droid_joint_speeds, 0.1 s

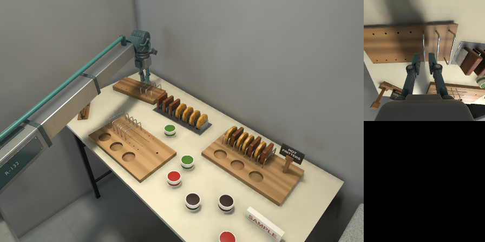R joints -20 95 254 254 0 -95 6, 956 327 879, 0 0 -100, 24 -97 0, 19. Torso joints 531. Base. Camera 224 -673 1636, 54 54 -65, 70 -71 0

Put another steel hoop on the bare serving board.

[0.00, -0.07, -0.005, -0.005, 0.00, 0.06, 0.00, 0.80, -0.001, 0.000, 0.000, 0.00]
